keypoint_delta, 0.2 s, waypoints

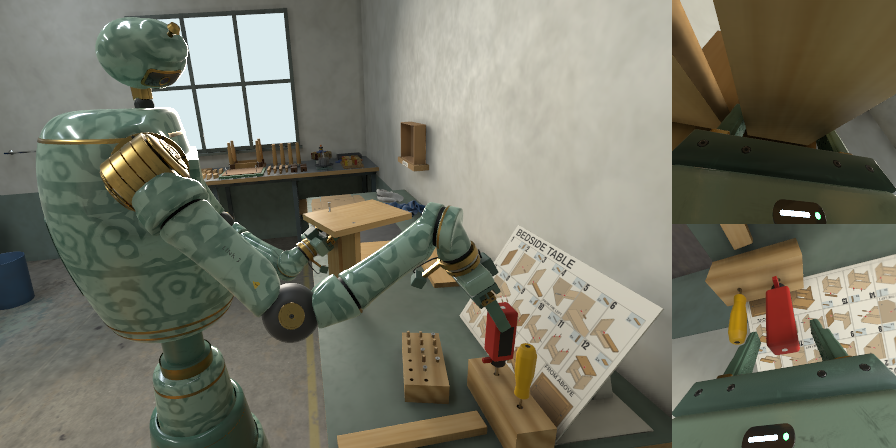R 268 407 619, 49 87 4, -10 1 100, 70. L -12 374 1111, 77 -47 43, -48 0 87, 76. Base. Camera 1443, -2 32 95, 100 7 0

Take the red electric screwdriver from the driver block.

R524545501503499501502500501 L500500499504499492494498510 B500500500
